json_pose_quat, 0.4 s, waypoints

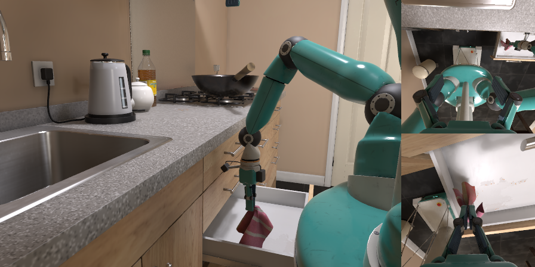R 393 -418 655, -5 3 -100, -19 -98 -2, 2. L 371 -8 1215, 0 0 -100, 0 -100 0, 96. Camera 206 532 1103, 35 -91 -21, -93 -36 0
{"right": {"position": [0.393, -0.418, 0.655], "rotation": [0.013, -0.995, 0.093, 0.028], "gripper": 0.002}, "left": {"position": [0.371, -0.008, 1.215], "rotation": [0.000, 1.000, 0.000, 0.000], "gripper": 0.096}}

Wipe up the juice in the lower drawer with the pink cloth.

{"right": {"position": [0.394, -0.426, 0.620], "rotation": [0.012, -0.996, 0.089, 0.024], "gripper": 0.000}}
